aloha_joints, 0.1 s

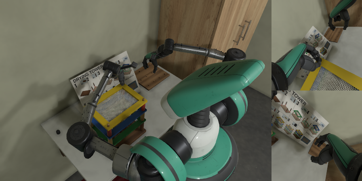R joints 94 74 -86 111 71 -66 40, 509 -303 265, -4 1 -100, 100 2 -4, 46, tips 15 16 125, 24 77 125, 6 77 125, -10 41 66, -22 39 60. L joints 84 21 -70 90 70 -70 32, 515 -81 299, -11 -13 -99, -79 61 0, 13, tips 15 -33 124, 24 -63 125, 6 -60 125, -10 -43 56, -22 -42 51. Torso joints 312. Base. Camera -162 498 1139, 49 -50 -71, -70 -71 2
[1.463, 0.362, -1.223, 1.571, 1.227, -1.215, 0.563, 0.14, 0.015, -0.033, 0.124, 0.024, -0.063, 0.125, 0.006, -0.060, 0.125, -0.010, -0.043, 0.056, -0.022, -0.042, 0.051, 1.638, 1.299, -1.505, 1.943, 1.233, -1.151, 0.695, 0.47, 0.015, 0.016, 0.125, 0.024, 0.077, 0.125, 0.006, 0.077, 0.125, -0.010, 0.041, 0.066, -0.022, 0.039, 0.060, 0.312, 0.000, 0.000, 0.000]

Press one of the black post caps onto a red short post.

[1.462, 0.361, -1.224, 1.570, 1.226, -1.214, 0.564, 0.00, 0.015, -0.045, 0.120, 0.023, -0.055, 0.123, 0.006, -0.055, 0.123, -0.011, -0.042, 0.056, -0.021, -0.042, 0.051, 1.638, 1.299, -1.505, 1.942, 1.233, -1.150, 0.694, 0.48, 0.015, 0.016, 0.124, 0.024, 0.077, 0.125, 0.006, 0.077, 0.125, -0.010, 0.041, 0.066, -0.022, 0.039, 0.059, 0.312, 0.000, 0.000, 0.000]
